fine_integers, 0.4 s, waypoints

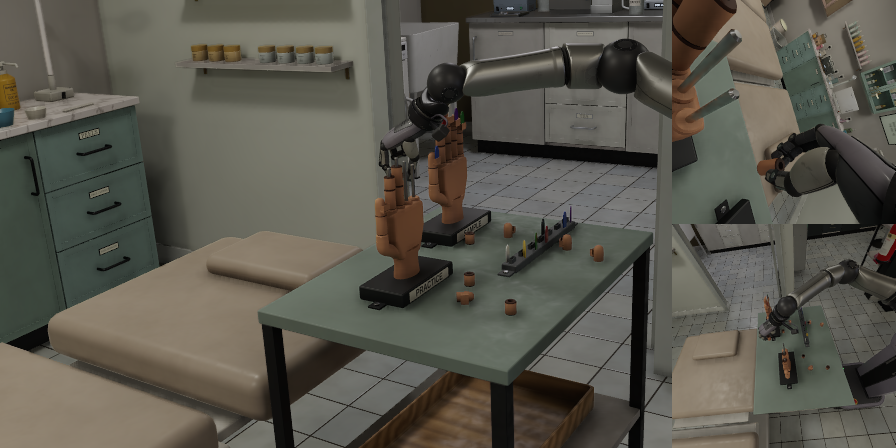R 672 -134 1027, 8 -23 -97, 94 33 0, 11, tips 13 28 104, 20 51 105, 5 51 105, -8 35 48. Base. Camera -180 1204 1468, 57 -76 -31, -81 -58 -8
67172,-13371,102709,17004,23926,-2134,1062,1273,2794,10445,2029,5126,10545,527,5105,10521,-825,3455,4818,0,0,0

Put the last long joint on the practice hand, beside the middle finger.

63154,-7409,111225,18757,22709,-2338,0,1375,3992,10043,1909,4520,10363,510,4564,10312,-824,3515,4751,-14,-3,-5
